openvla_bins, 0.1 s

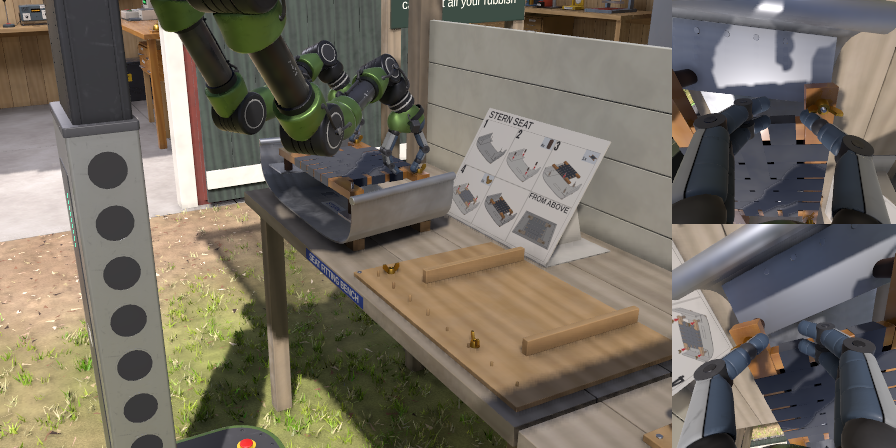R 165 -140 1692, -2 94 33, -96 8 -27, 32, tips 0 -26 146, 12 23 146, -12 23 146. L 20 -248 1979, -2 94 34, 96 -8 26, 32, tips 0 27 146, 12 -23 147, -12 -22 147. Base. Camera 1401, -2 -93 -36

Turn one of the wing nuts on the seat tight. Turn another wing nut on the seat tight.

129 128 125 128 128 128 25 128 124 129 128 130 129 128 130 129 130 129 125 128 128 128 44 128 126 126 128 131 127 128 131 127 128 128 128
